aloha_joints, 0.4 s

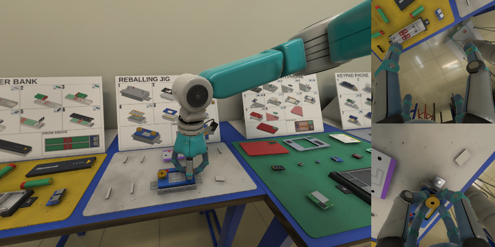R joints 65 46 -83 112 70 -76 -68, 374 -169 45, -1 -1 -100, -85 53 0, 20, tips 0 -17 123, 15 0 123, 0 16 122, -18 0 123. L joints 76 71 -60 116 -81 95 -28, 404 273 269, 0 0 -100, 0 -100 0, 126, tips 0 73 123, 73 0 123, 0 -73 123, -73 0 123. Torso joints 492. Base. Camera 157 -42 313, 79 -41 -45, -46 -89 0
[1.330, 1.236, -1.052, 2.030, -1.421, 1.653, -0.481, 1.00, 0.000, 0.073, 0.123, 0.073, 0.000, 0.123, 0.000, -0.073, 0.123, -0.073, 0.000, 0.123, 1.130, 0.811, -1.442, 1.947, 1.223, -1.333, -1.183, 0.15, 0.000, -0.017, 0.123, 0.015, 0.000, 0.123, 0.000, 0.016, 0.122, -0.018, 0.000, 0.123, 0.492, 0.000, 0.000, 0.000]

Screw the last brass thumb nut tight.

[1.332, 1.236, -1.052, 2.028, -1.420, 1.655, -0.481, 1.00, 0.000, 0.073, 0.123, 0.073, 0.000, 0.123, 0.000, -0.073, 0.123, -0.073, 0.000, 0.123, 1.040, 0.791, -1.332, 1.947, 1.173, -1.425, -0.310, 0.04, 0.000, -0.004, 0.117, -0.003, 0.000, 0.113, 0.000, -0.002, 0.113, 0.001, 0.000, 0.114, 0.492, 0.000, 0.000, 0.000]
